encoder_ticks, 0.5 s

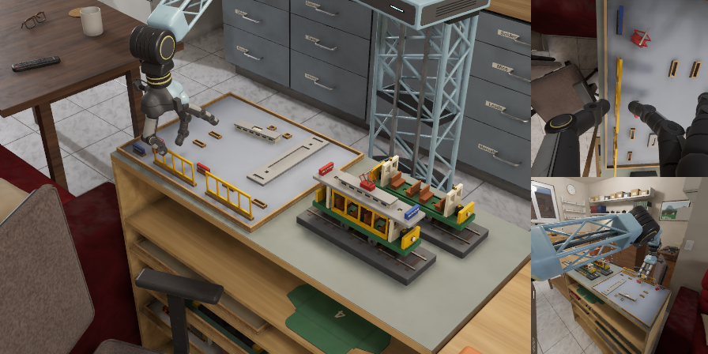R joints 3 75 42 45 -42 74 -165, 942 171 964, -7 -2 -100, -98 -21 7, 30, tips 0 -28 175, 30 124 157, 0 25 178, -30 125 157. Torso joints 632. Camera 1609 1631 1957, -45 -69 -57, -83 56 -2
2086,2907,2524,2564,1568,2894,167,30,0,-28,175,30,124,157,0,25,178,-30,125,157,632

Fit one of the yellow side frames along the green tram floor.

2083,2921,2519,2561,1566,2881,167,15,0,-22,175,30,124,157,0,16,178,-30,124,157,632
